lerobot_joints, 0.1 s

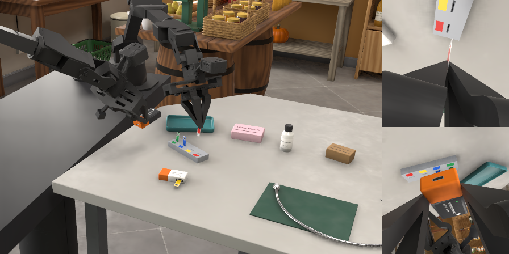R joints 48 -1 118 25 21 -31, 342 -103 118, 33 61 -72, -87 50 2, 29. L joints 52 42 51 -5 60 19, 461 -25 89, 34 -31 -89, 59 81 -6, 0. Camera 723 -1045 553, -25 88 -41, 96 29 4
{"right_j1.pos": 48.5, "right_j2.pos": -0.6, "right_j3.pos": 117.6, "right_j4.pos": 25.3, "right_j5.pos": 21.5, "right_j6.pos": -31.4, "right_grip.pos": 44, "left_j1.pos": 52.5, "left_j2.pos": 42.0, "left_j3.pos": 50.6, "left_j4.pos": -5.3, "left_j5.pos": 60.5, "left_j6.pos": 18.7, "left_grip.pos": 0}

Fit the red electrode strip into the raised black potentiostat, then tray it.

{"right_j1.pos": 49.9, "right_j2.pos": 3.6, "right_j3.pos": 112.3, "right_j4.pos": 22.9, "right_j5.pos": 22.5, "right_j6.pos": -27.8, "right_grip.pos": 29, "left_j1.pos": 46.5, "left_j2.pos": 39.4, "left_j3.pos": 51.0, "left_j4.pos": 6.3, "left_j5.pos": 67.0, "left_j6.pos": 11.4, "left_grip.pos": 0}
